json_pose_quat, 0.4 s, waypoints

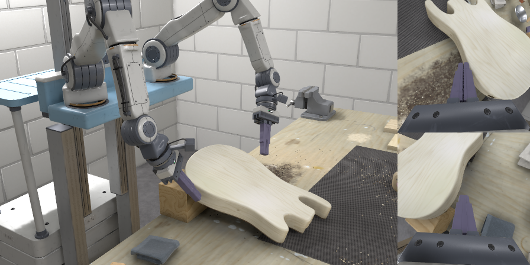R 713 -239 990, 30 49 -82, 37 -85 -37, 0. L 744 97 1003, 25 -56 -79, -45 -79 41, 0. Camera 1295 -1088 1531, -53 78 -34, 83 55 -2
{"right": {"position": [0.713, -0.239, 0.990], "rotation": [0.226, -0.942, -0.150, -0.197], "gripper": 0.000}, "left": {"position": [0.744, 0.097, 1.003], "rotation": [0.261, 0.927, -0.192, 0.187], "gripper": 0.000}}

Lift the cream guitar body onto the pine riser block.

{"right": {"position": [0.756, -0.236, 0.967], "rotation": [0.249, -0.938, -0.182, -0.156]}, "left": {"position": [0.756, 0.107, 0.978], "rotation": [0.289, 0.939, -0.168, 0.082], "gripper": 0.005}}
